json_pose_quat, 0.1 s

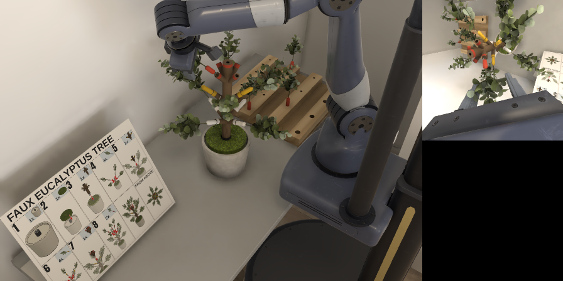R 416 203 454, 18 -50 -85, -34 78 -53, 57. Base. Camera -218 965 1173, 43 -56 -71, -80 -60 -1
{"arm": {"position": [0.416, 0.203, 0.454], "rotation": [0.042, -0.194, 0.942, -0.272], "gripper": 0.057}, "base": [0.000, 0.000, 0.000]}

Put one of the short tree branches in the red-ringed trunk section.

{"arm": {"position": [0.415, 0.199, 0.450], "gripper": 0.047}}
